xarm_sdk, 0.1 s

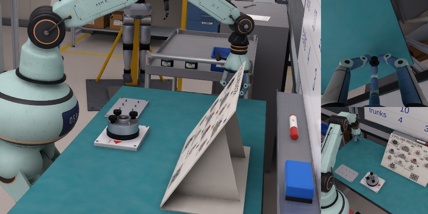R 582 250 51, 1 0 -100, 88 47 1, 19, tips 0 -18 146, 15 8 146, -15 8 146. Base. Camera 662 -1606 656, -17 92 -34, 98 20 5
arm.set_servo_cartesian([582.2, 249.5, 50.9, 179.4, 0.0, 118.1])
arm.set_gripper_position(114)
arm.move_thumb(0.0, -17.9, 146.5)
arm.move_index(15.1, 8.5, 146.1)
arm.move_middle(-15.2, 8.5, 146.4)
base.move(0.0, 0.0, 0.0)

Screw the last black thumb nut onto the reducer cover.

arm.set_servo_cartesian([549.7, 200.6, 67.4, 179.6, 0.0, 128.5])
arm.set_gripper_position(24)
arm.move_thumb(0.0, -6.4, 141.0)
arm.move_index(2.1, 1.0, 139.1)
arm.move_middle(-1.3, 1.0, 138.4)
base.move(0.1, 0.0, 0.0)
